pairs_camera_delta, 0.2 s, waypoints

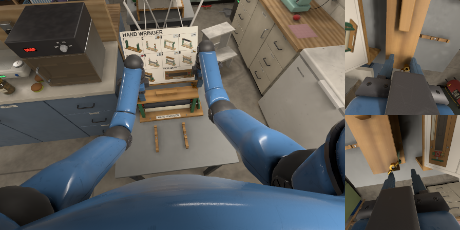R 148 -192 894, 0 47 88, -13 -88 46, 46. L -162 -110 849, 0 47 88, 11 88 -47, 45. Base. Head -7 62. Camera 930, 0 -47 -88

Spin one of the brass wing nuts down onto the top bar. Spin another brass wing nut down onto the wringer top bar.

R: position x=-20 y=+11 z=-6 rotation rx=-0.2 ry=-0.4 rz=-0.6 grip=+1 | L: position x=-20 y=+11 z=-6 rotation rx=-0.2 ry=-0.4 rz=-1.3 grip=+1 | base forward=+0 left=+0 turn_left=+0.0
